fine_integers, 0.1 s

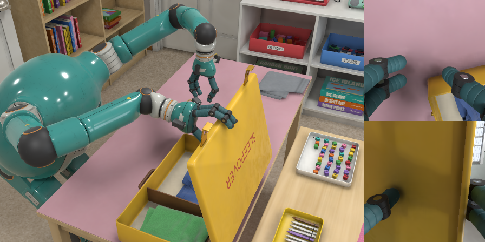R 714 -149 334, 99 -2 -15, 15 0 99, 53, tips 0 -36 146, 12 34 147, -12 34 146. L 503 229 179, -1 -1 -100, 94 -34 -1, 39, tips 0 28 146, 12 -28 147, -12 -27 146. Base. Camera 972 -975 978, -34 74 -58, 91 41 -1
71424,-14890,33386,13281,13057,11169,5328,0,-3606,14551,1151,3444,14668,-1152,3421,14591,50254,22918,17937,-25712,-18049,154,3859,0,2821,14566,1151,-2757,14667,-1152,-2739,14631,0,0,0

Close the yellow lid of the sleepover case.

70091,-14834,33147,12843,12641,11455,5327,0,-3632,14554,1152,3336,14662,-1152,3524,14708,50248,22949,17915,-25707,-18046,150,3824,0,2866,14558,1152,-2726,14662,-1152,-2790,14646,1,8,0
